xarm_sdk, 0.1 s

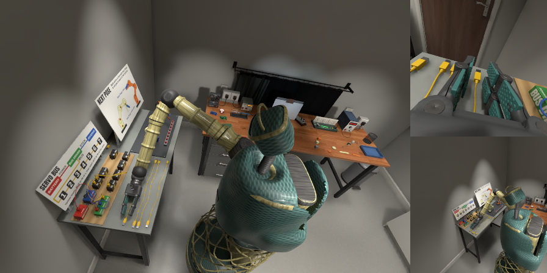R 669 42 35, 8 96 -26, 100 -8 -1, 27. Base. Camera 402 508 1140, -10 -71 -70, -99 0 15
arm.set_servo_cartesian([669.3, 41.6, 35.2, -178.6, -74.9, 84.0])
arm.set_gripper_position(205)
base.move(0.0, 0.0, 0.0)

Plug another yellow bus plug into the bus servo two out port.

arm.set_servo_cartesian([671.7, 51.7, 35.4, -178.7, -74.9, 84.1])
